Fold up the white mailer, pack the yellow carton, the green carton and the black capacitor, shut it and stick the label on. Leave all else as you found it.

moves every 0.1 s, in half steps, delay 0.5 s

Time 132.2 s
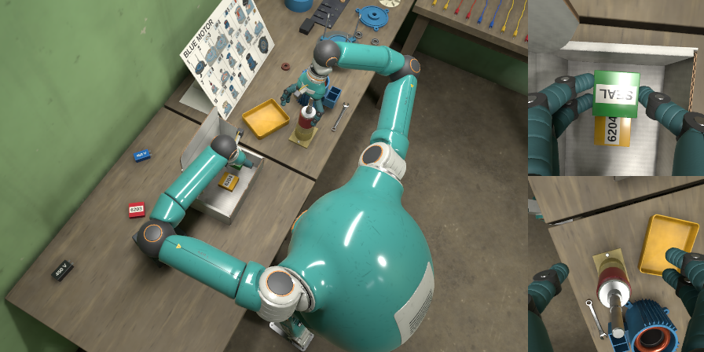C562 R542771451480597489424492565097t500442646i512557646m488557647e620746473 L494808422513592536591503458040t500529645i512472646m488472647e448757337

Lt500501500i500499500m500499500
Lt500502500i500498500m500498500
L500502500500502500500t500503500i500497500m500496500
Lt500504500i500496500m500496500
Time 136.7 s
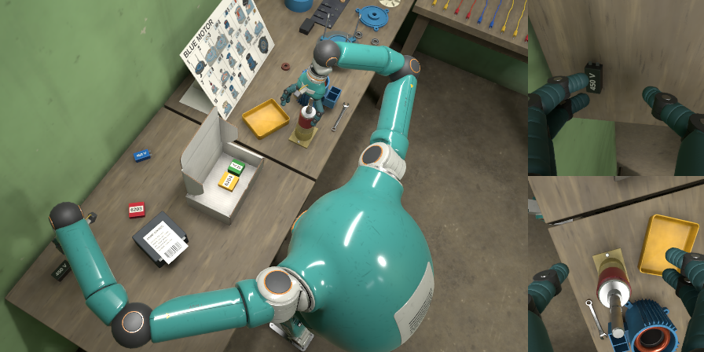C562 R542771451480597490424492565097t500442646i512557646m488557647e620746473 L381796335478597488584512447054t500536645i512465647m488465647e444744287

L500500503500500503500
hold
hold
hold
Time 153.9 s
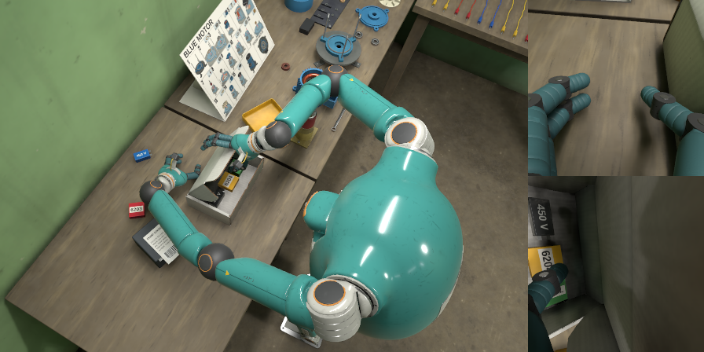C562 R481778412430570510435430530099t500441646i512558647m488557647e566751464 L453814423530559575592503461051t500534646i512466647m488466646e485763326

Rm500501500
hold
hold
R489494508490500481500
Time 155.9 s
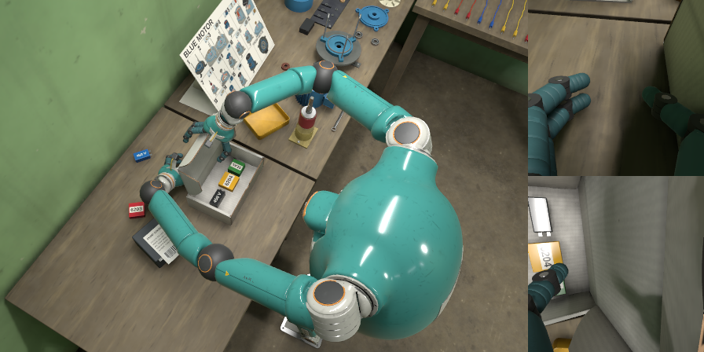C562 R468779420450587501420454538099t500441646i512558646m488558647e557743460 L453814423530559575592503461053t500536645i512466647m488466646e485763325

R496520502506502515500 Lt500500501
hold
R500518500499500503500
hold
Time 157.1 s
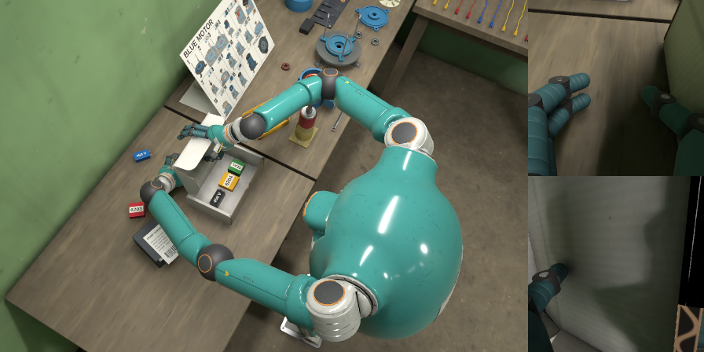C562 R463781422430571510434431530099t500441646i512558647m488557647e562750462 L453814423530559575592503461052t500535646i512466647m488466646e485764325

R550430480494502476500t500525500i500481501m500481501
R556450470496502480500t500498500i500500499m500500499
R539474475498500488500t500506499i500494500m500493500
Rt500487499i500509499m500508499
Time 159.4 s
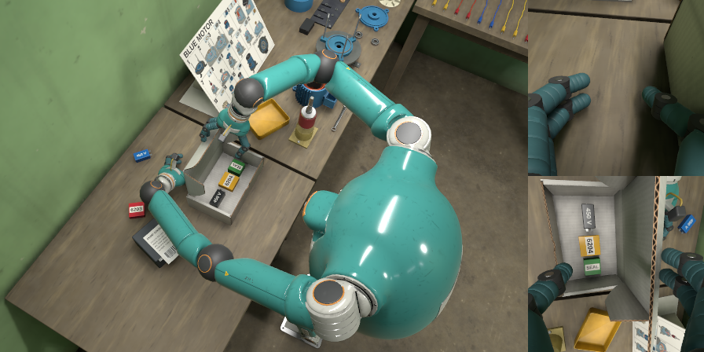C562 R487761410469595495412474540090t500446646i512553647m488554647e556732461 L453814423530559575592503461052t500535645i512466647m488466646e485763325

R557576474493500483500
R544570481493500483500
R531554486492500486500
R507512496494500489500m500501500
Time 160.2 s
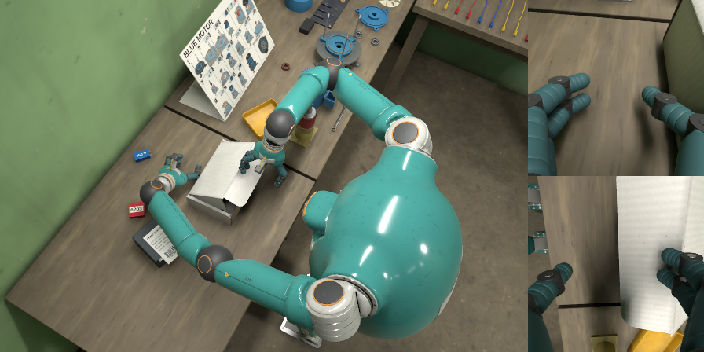C562 R514782397486598488409493542089t500446646i512553647m488551647e563745464 L453814423530559575592503461052t500535645i512466647m488466646e485764325

R427446533503500505500m500502500
R423460534502500504500
R421474535502500504500
R440486528502500504500
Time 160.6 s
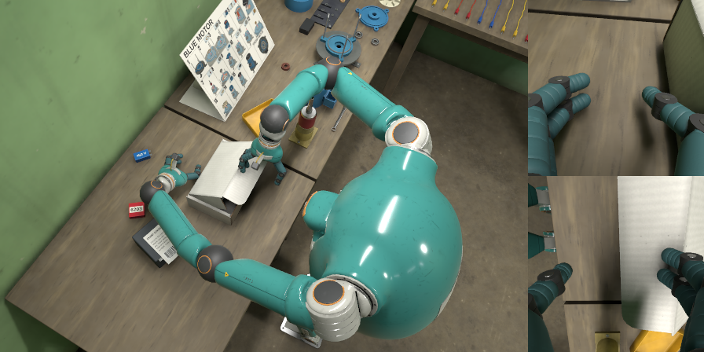C562 R509772399489598486409496542089t500446646i512553647m488551647e559737463 L453814423530559575592503461052t500536645i512466647m488466646e485764325

R471494513
hold
hold
hold
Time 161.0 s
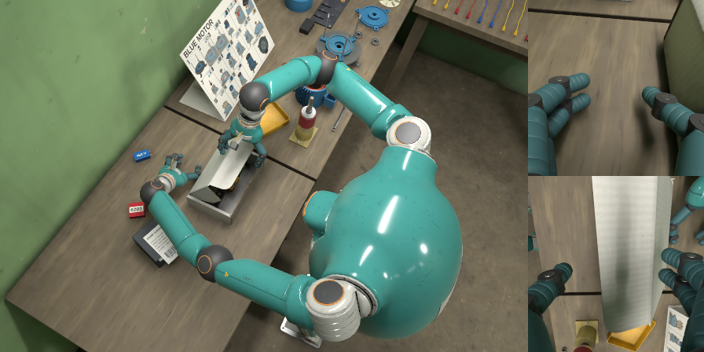C562 R493762406486598487409493542090t500446646i512553647m488553647e553731459 L453814423530559575592503461052t500536645i512466647m488466646e485764325

hold
R517536493 L502500499
R535570486498500496500 L504500500e494500489
R550574480496500493500 Le494500489
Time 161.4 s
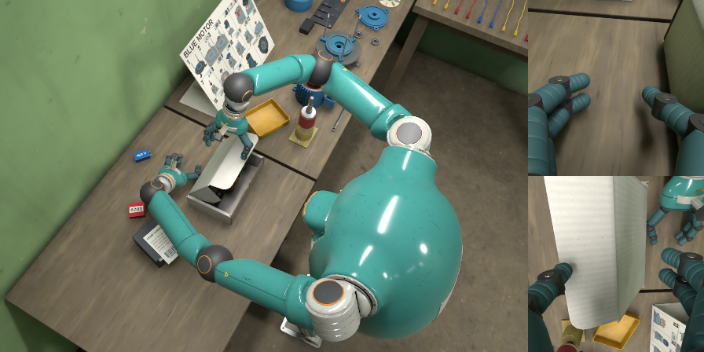C562 R487760409485598488410492542090t500446646i512553647m488553647e552730458 L453814423530559575592503461052t500536645i512466647m488466646e485764325

R554556478496500493500
R549550478495500491500
R541548480493500488500
R525530487
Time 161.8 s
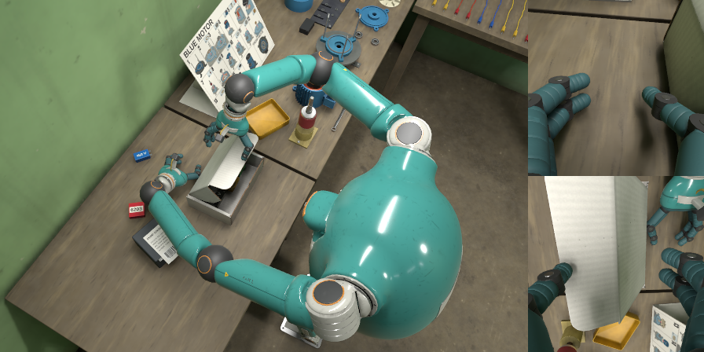C562 R490765408486598488410492542090t500446646i512553647m488553647e554735459 L453814423529559575592503462052t500535645i512466647m488466646e484764324

Rm500499500 L500500500500498500500
hold
R500502500m500498500 Lt500501501
R498500501498500496500t500503500i500497500m500500499
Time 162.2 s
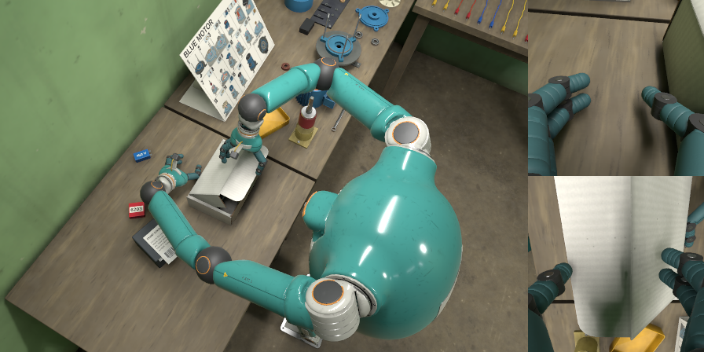C562 R501778403492598485409499542090t500446646i512553647m488554647e558742461 L453814423530559575592503461052t500535645i512466647m488466646e484764324

R488498504495500487500t500506500i500495500m500495500
R479492507489500476500t500506500 L497502499
R476492506489500474500t500505500i500496500m500495501
R478496505490498478500t500504500i500496500m500496501e474480482 Lt500500499
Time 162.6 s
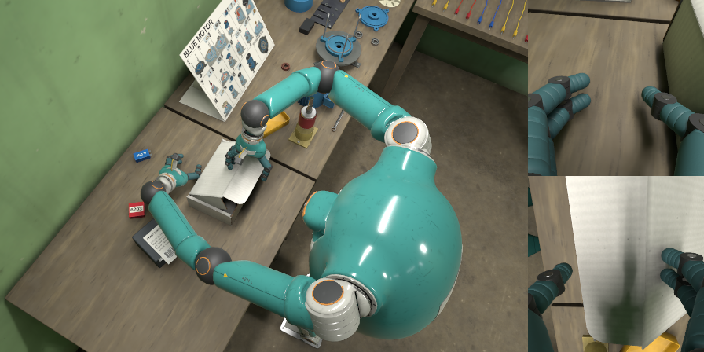C562 R503781402494598484409501542091t500446646i512553647m488554647e558743461 L453814423529559575592503462052t500535645i512466647m488466646e484764323

R486500503493498488500t500504500i500496500m500496500e485480490
R494502501t500505500i500495500m500495500
R497504499t500506500i500495500m500494500
R497506499t500507499i500494500m500493500
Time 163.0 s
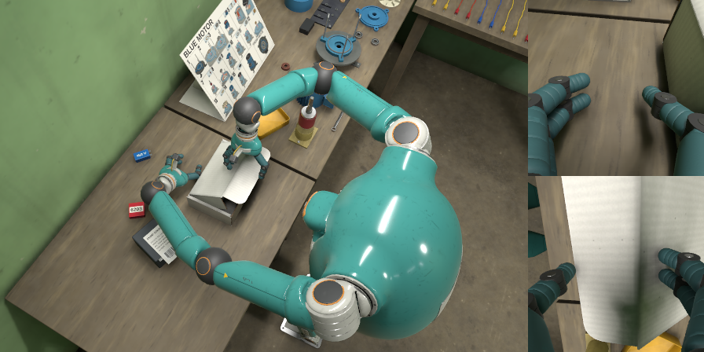C562 R500780403506597478410514542082t500451646i512549646m488551646e554742458 L453814423529559575592503462053t500536646i512466647m488466646e484764323

R497504499t500509499i500492500m500490500
R499504498502500504500t500510498i500491499m500488499
R506508494510500519500t500511499i500490499m500487499
R512514493518502538500t500495501i500503500m500498500
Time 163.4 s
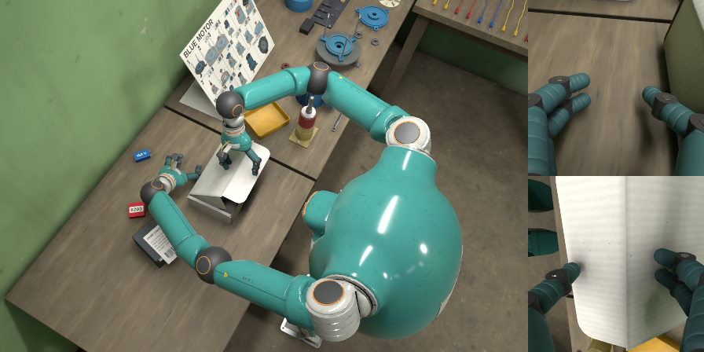C562 R498779404513596475411523540073t500456646i512544646m488548647e552740456 L453814423529559575592503462053t500536645i512466647m488466646e484763324

R510520497520502546500t500491502
R503526501519500544500t500489501
R491528505516500534500t500492500
R485524506511500526500 Lt500499500
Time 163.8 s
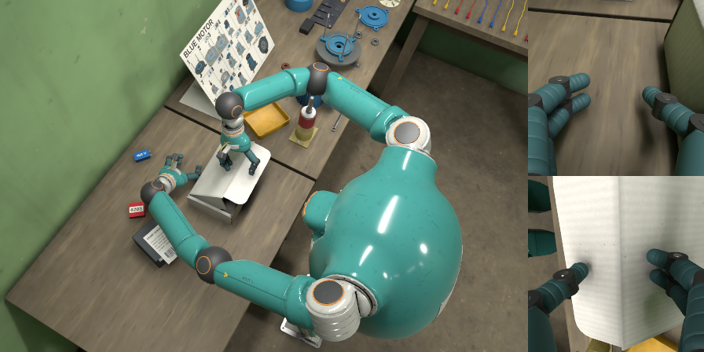C562 R497780403510597476411519541054t500466644i512535646m488540646e553740457 L453814423529559575592503462053t500536645i512466647m488466646e484764324

R487514505506500515500
Rt500503500
Rt500505500
Rt500507500
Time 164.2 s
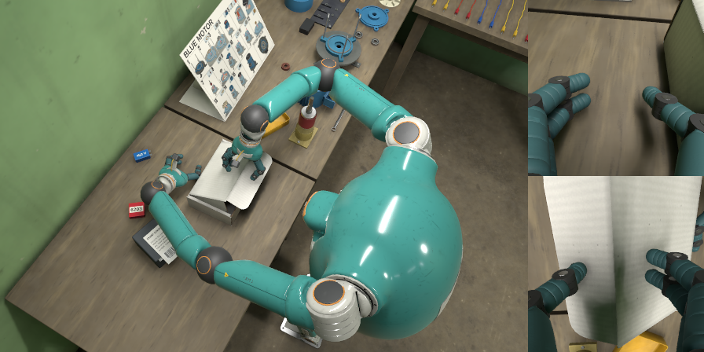C562 R498785403479597491410485541064t500458646i512539646m488539646e560743462 L453814423529559575592503462053t500536645i512466647m488466646e484763324

Rt500508500
Rt500509500
Rt500509500
Rt500509500 L497500499t500501500
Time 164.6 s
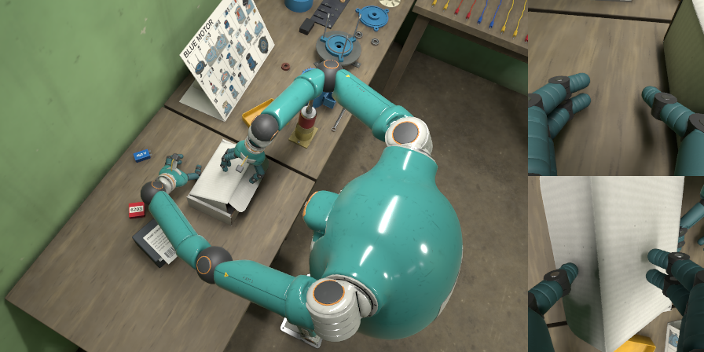C562 R496787404470595495412475541070t500452645i512539646m488539646e561744463 L453814423529559575592503462052t500535645i512466647m488466646e484763324

Rt500509500
Rt500509500
hold
hold
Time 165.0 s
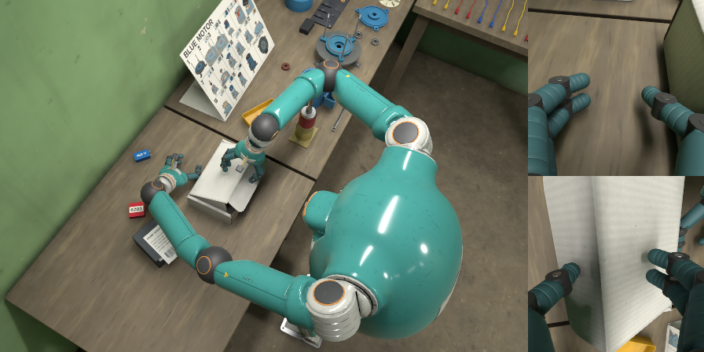C562 R496787404470595495412475540067t500455645i512539646m488539646e561744463 L453814423529559575592503462052t500535645i512466647m488466646e484763324

hold
hold
R482506509496500493500
R471514513492500486500 Lt500501501
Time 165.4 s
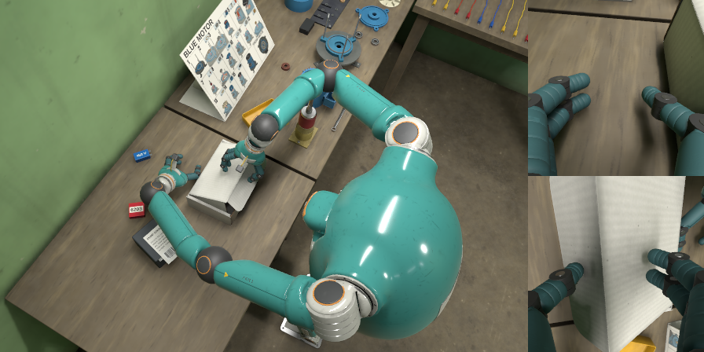C562 R496787404471595494412475541063t500459646i512539646m488539646e561744463 L453814422529559575592503462052t500535645i512466647m488466646e484763324

R473520512496500493500
R484522509502500504500
R495524503506500511500
R500524500507500512500
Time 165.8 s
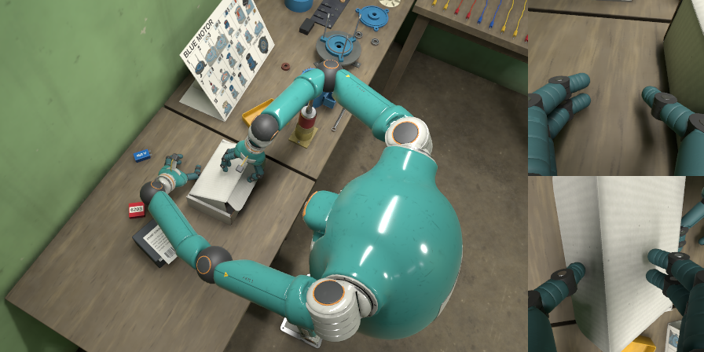C562 R496787404471596494412476540063t500460646i512539646m488539646e561744462 L453814422529559575592503462052t500535645i512466647m488466646e484763324

R506524499506502511500 Lt500500499
R510520497505502509500
R506514499
Rt500504499
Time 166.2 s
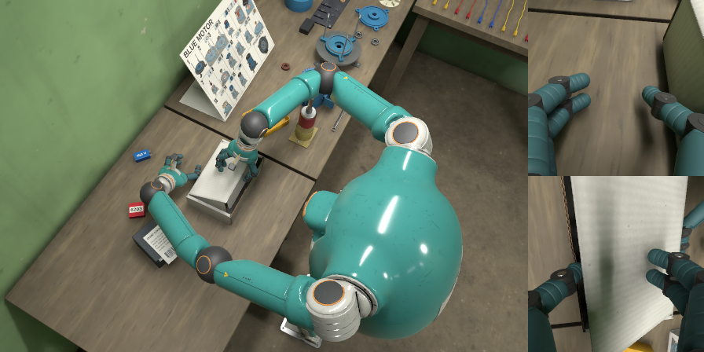C562 R492791406475596492411480541063t500459646i512540646m488539646e560746462 L453814422529559575592503462053t500536646i512466647m488466646e484763324

Rm500496500
Lt500502500
R500504500498500496500t500503500
R502506499493500488500t500503500m500495501
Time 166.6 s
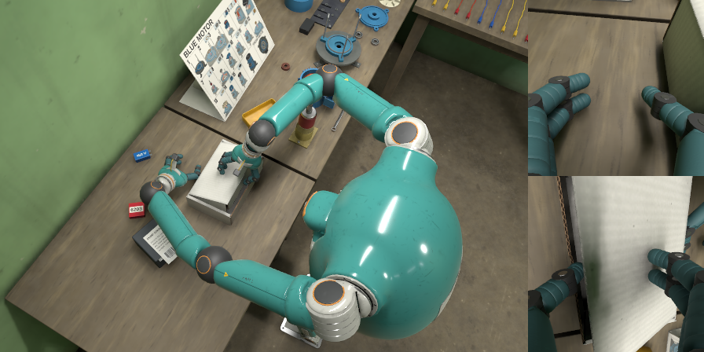C562 R493795405467594496413471540063t500461646i512540646m488543646e562748462 L453814422529559575592503462052t500535646i512466647m488466646e484763324

R505508497490500478500t500499500i500503500m500497501 Lt500502500
R511508494491500471500
R512510493493500470500t500499500 Lt500502500
R512514493498500467500
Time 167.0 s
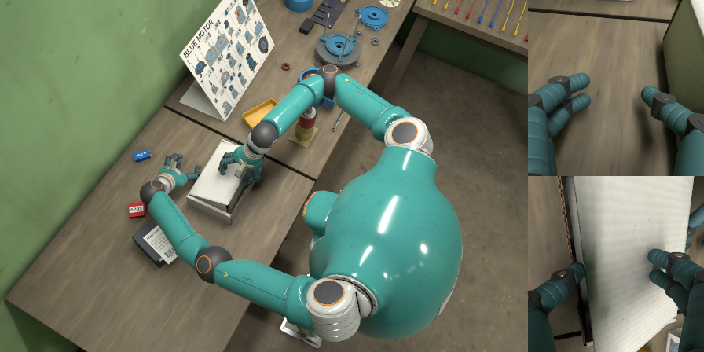C562 R493795405467594496413471540064t500460645i512540646m488543646e562749462 L453814423529559575592503462052t500535645i512466647m488466646e484763324

R512516493500502466500t500498500m500492500
R508520494500500475500t500498500m500491500 L500500500
R507524496500500487500
R504520498499500494500m500493500
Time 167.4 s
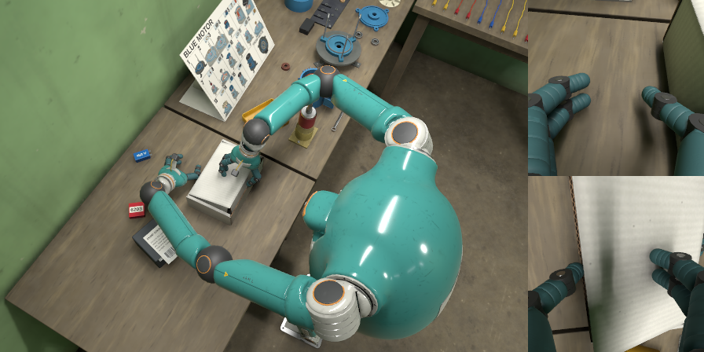C562 R495796404483598492410488541069t500459645i512542646m488547647e559748460 L453814423529559575592503462053t500536645i512466647m488466646e484763324

R505520497m500494500
hold
Rm500495501
Rm500495502
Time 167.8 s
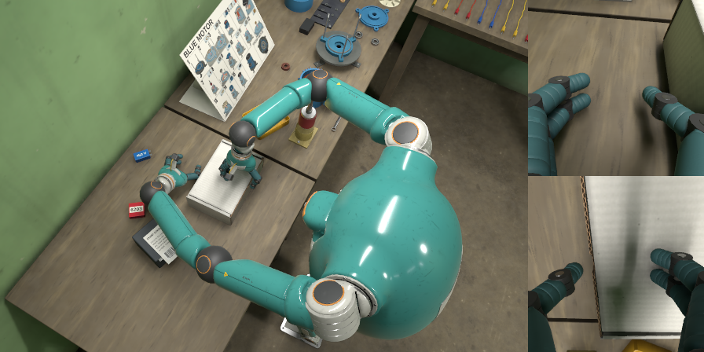C562 R497799403498600493409501542069t500457646i512542646m488543646e554748456 L453814423529559575592503462053t500536645i512466647m488466646e484763324

hold
R506512499m500495503 L497498499501498502500
R508494502494500494500 L484484491501498506500
R510474510494500497500t500501500i500499500m500496502 L469464480501498511500t500500499
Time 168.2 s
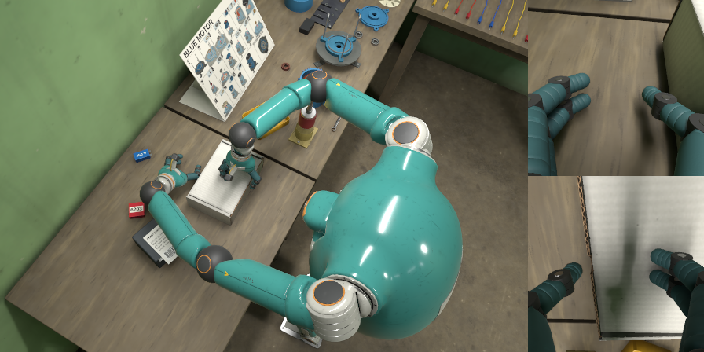C562 R496800403497600494409500542069t500457646i512542646m488542645e554748456 L453814423530559575592502462053t500536645i512466647m488466646e484763324

R510466527491502505500 L471444472498496517500t500495500i500503500m500503500
R511468542488502511500m500502499 L487436468496496522500t500491499i500506499m500506499
R514476547487502514500t500502500i500498500m500500499e563488546 L496436463497496524500t500499500i500502500m500502500
R508480557485504519500t500503500i500498500m500497499 L501442447497496529500t500500501
R499486571485504522500t500501500i500499500m500499500 L508452421495496532500t500501501i500500501m500500501
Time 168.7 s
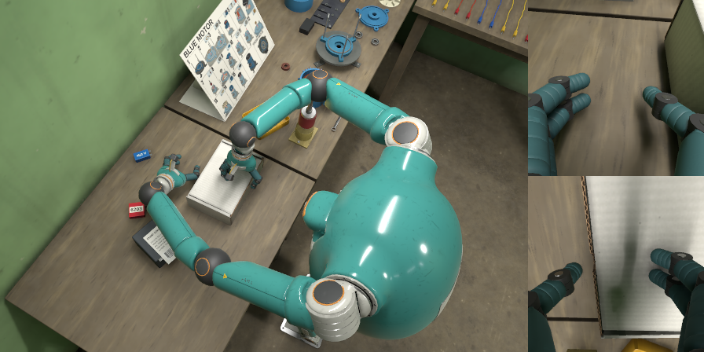C562 R498797404498600492409501541067t500457646i512542646m488539648e555747457 L450811420526560575593506463053t500536645i512466647m488466646e482763320

R494496578483504523500t500502500i500498500m500498500 L515466401491498534500e483462375
R488502584482504526500t500512498i500490499m500491499 L521474387490498537500t500495499i500504500m500504500e493456372
R486508576484504525500t500505500i500495500m500495500 L524486380489496538500t500495500i500505500m500505500
R490506549490504515500t500504500i500495500m500497500 L525492378487498539500t500495500i500505500m500505500
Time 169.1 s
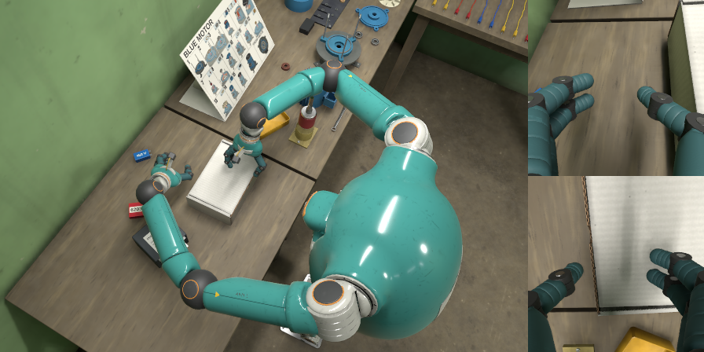C562 R500791414486598484410494544065t500458646i512541646m488539647e568745467 L447797412512566574591523466046t500532645i512469646m488469646e475758302

R493504522495502507500t500506500i500495500m500495500 L525496378485498540500t500497499i500503499m500503499
Rt500502500i500498500m500498500 L525500378482498539500t500498500i500503500m500502500
Rt500504500i500496500m500496500 L525504378481498537500
Rt500502500i500498500 L523504379479496536500t500495499i500504499m500504499
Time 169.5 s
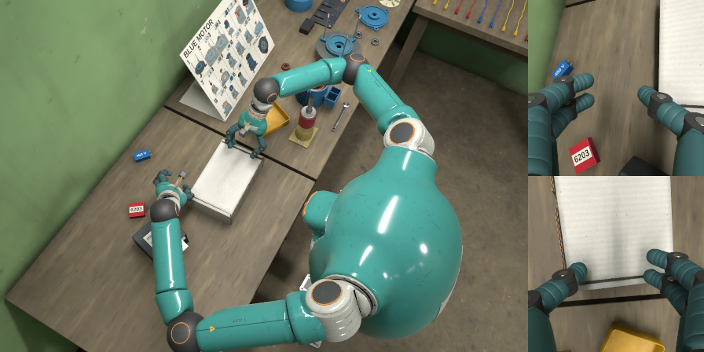C562 R497791431468591472413484547051t500466645i512535646m488533646e585747473 L450792388490571569583545466040t500529645i512472647m488471647e474749274

Rt500510498i500492499m500492499 L524510387478496535500t500499500i500501500m500501500
Rt500504500i500496500m500496500 L519520404480498531500t500496499i500503499m500503499
Rt500504501i500490501m500496501 L513522432485498524500t500499501i500501501m500501501
Rt500502501i500497501m500496500 L505514468490498512500t500499500i500501500m500501500
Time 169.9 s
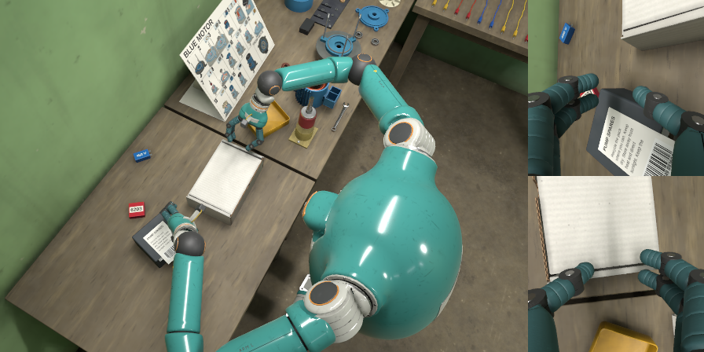C562 R496791434465589470414482548045t500469645i512532646m488530646e587748474 L455791360467573560567563461034t500526645i512475647m488475646e481742251

Rt500503500i500496500m500496500 L501504493t500495499i500504499m500504499
Rt500504499i500497499m500496499 L499500503500500500500t500499500i500501500m500501500
Rt500513496i500490497m500490497 Lt500496499i500504499m500503499
Rt500502500i500498500m500498500 Lt500502501i500499501m500500501
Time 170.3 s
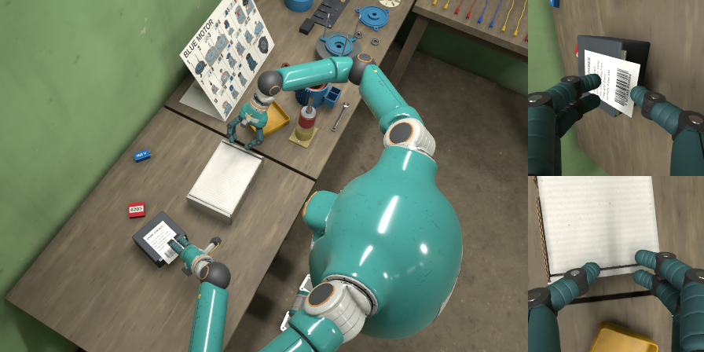C562 R496791434465589470414482548034t500475645i512526646m488525646e587748474 L459794339449571549553571453028t500522645i512478646m488477646e490736238

Rt500510497i500492498m500492498
Rt500495503i500503502m500503502 Lt500503501
Rt500496502
hold
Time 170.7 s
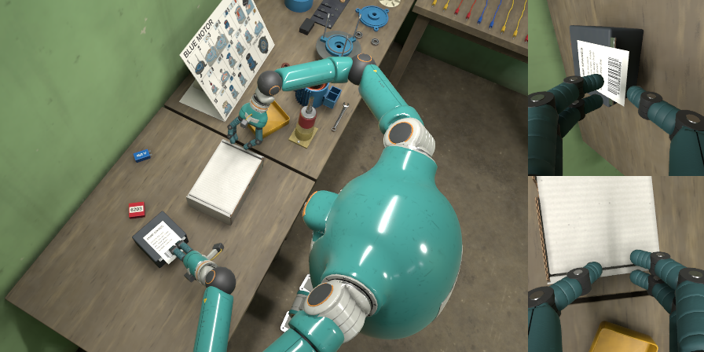C562 R496791434465589471414482548023t500480644i512520646m488520646e587748474 L459795339448571548552571452024t500520645i512480646m488479646e490736238

hold
L500520500
L498536501
L490540507
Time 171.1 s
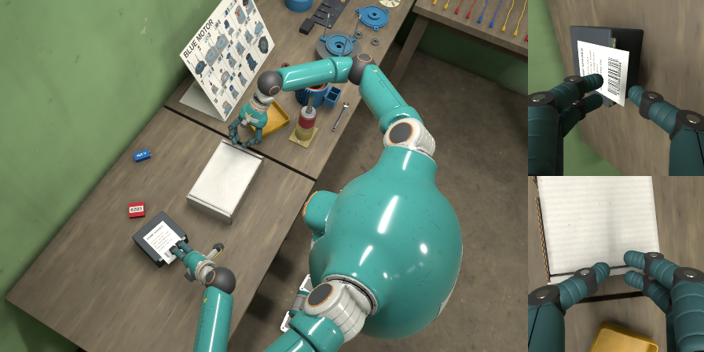C562 R496791434465589471414482548019t500482645i512518646m488518646e587748474 L459795339448571548552571452026t500522645i512479647m488479647e490736238

L483532516e490526519
L478518519
L478504519
L481500519
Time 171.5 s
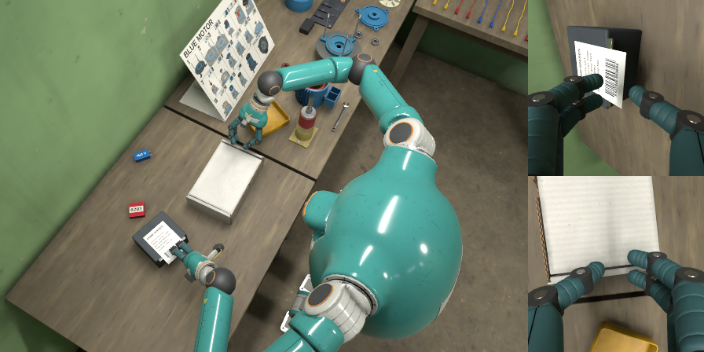C562 R496791434465589471414482548023t500480645i512520647m488520647e587748474 L459799339448571548552571452026t500522645i512479647m488479647e490739238

L483498518i500501500
L486498512500498500500t500496499i500504499m500503499
L492498506t500497500i500504500m500503500
L498498501i500502500m500502500
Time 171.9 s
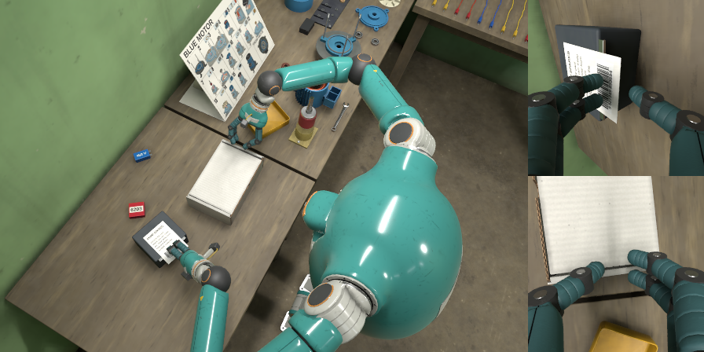C562 R496791434465589471414482548023t500480645i512520647m488520647e587748474 L455803342448571548552571452026t500522645i512479647m488479647e488743242

L501498497t500495499i500504499m500505499
L503498496t500498500i500501500m500502500
L503498496t500497499i500503499m500503499
L504496498t500499501i500502501m500502501
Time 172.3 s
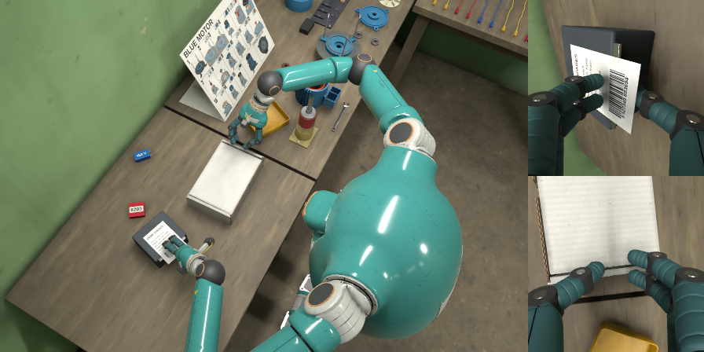C562 R496791434465589471414482548023t500480645i512520647m488520647e587748474 L452803345448571548552571452022t500520645i512482646m488481646e487745244

L504496498t500497501i500504501m500504501
L504496498t500497501
L503498496t500495500i500505500m500505500
Lt500495500i500506500m500506500
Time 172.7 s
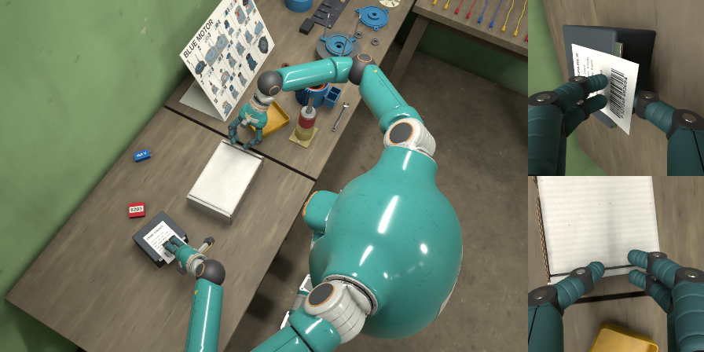C562 R496791434465589471414482548023t500480645i512520647m488520647e587748474 L452802345448571548552571453016t500517645i512484646m488484646e487744244

Lt500495500i500506500m500506500
Lt500495500i500506500m500506500
Lt500495500i500502500m500505500
L500500500t500496498i500505498m500504498
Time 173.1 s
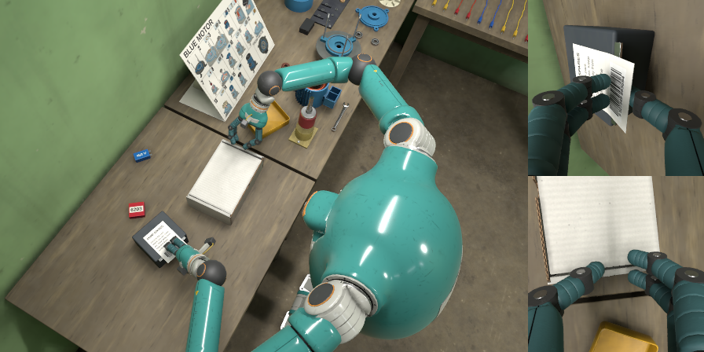C562 R496791434465589471414482548023t500480645i512520647m488520647e587748474 L453801344448571548552571452009t500514646i512488647m488487647e487744243

Lt500491495i500508496m500508496
Lt500488493i500512494m500511494
Li500511495
hold
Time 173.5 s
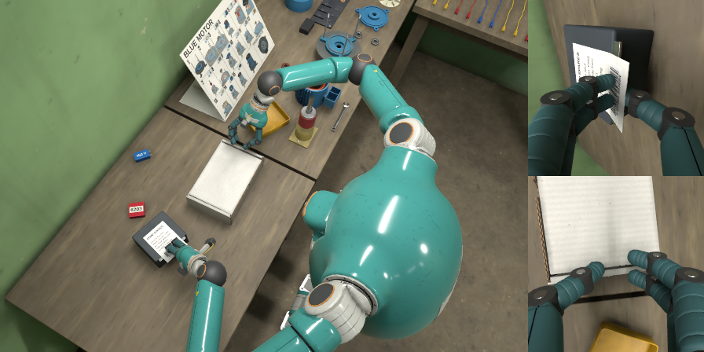C562 R496791434465589471414482548023t500480645i512520647m488520647e587748474 L453801344448571548552571453001t500510646i512492648m488492648e487743243

hold
L500486500t500490495
L499472503
L499464503m500509496
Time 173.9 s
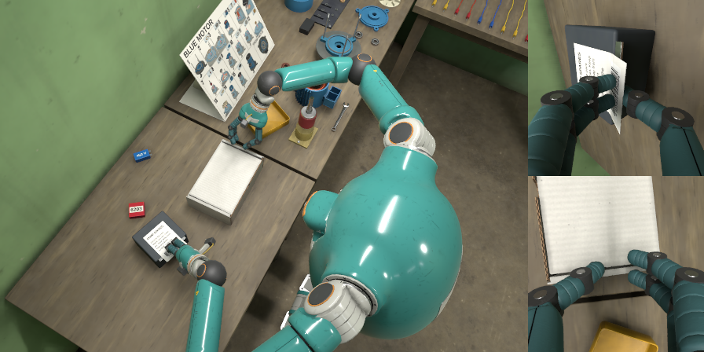C562 R496791434465589470414482548023t500480645i512520647m488520647e587748474 L453801344448570548552571453000t500508645i512493647m488493647e487743243

L497462504
L494458506
L492454506
L490450507
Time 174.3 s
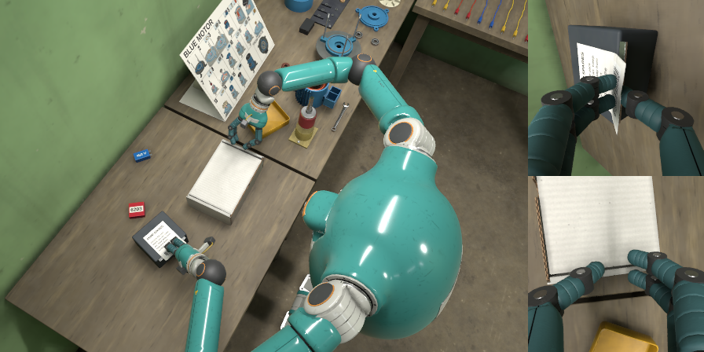C562 R496792434465589470414483548023t500480645i512520647m488520647e587748474 L452798345448571548552571453000t500507644i512494647m488494646e487742243

L490444510
L490442510e492464506
L495446512497504499500
L521460530494520497500
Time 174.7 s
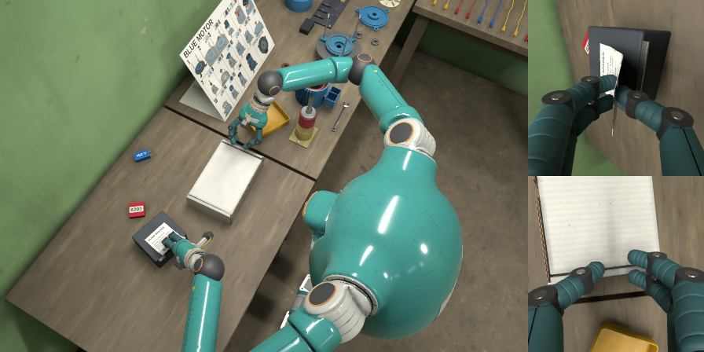C562 R496791434465589471414482548023t500480645i512520647m488520647e587748474 L451789345448571548552571452000t500506644i512494647m488494646e486737244

L551476552491538496500
L565490570490550494500
L566498580492556493500
L562500587493558495500
